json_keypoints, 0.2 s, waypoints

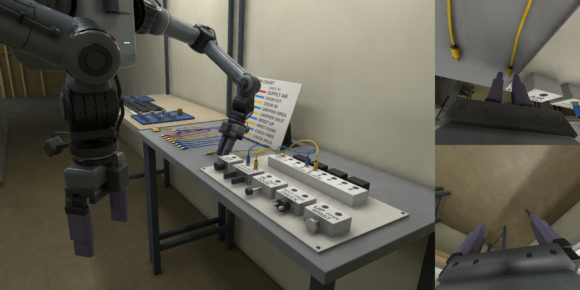R 261 -383 157, 0 0 -100, 0 100 0, 94. L 295 383 39, -30 -40 -87, 80 -60 0, 22. Base. Camera 549 -805 456, -21 93 -30, 97 23 1
{"right": {"points": [260.8, -383.1, 277.3, 260.8, -440.2, 157.4, 260.9, -326.2, 157.3]}, "left": {"points": [331.3, 430.6, 142.9, 311.9, 370.5, 38.7, 278.4, 395.4, 38.9]}, "base": [0.0, 0.0, 0.000]}

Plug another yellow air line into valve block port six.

{"right": {"points": [260.9, -383.3, 277.4, 260.9, -440.4, 157.4, 261.0, -326.4, 157.4]}, "left": {"points": [332.5, 432.1, 127.9, 315.1, 371.4, 23.7, 280.9, 395.2, 23.9]}, "base": [0.0, 0.1, 0.000]}
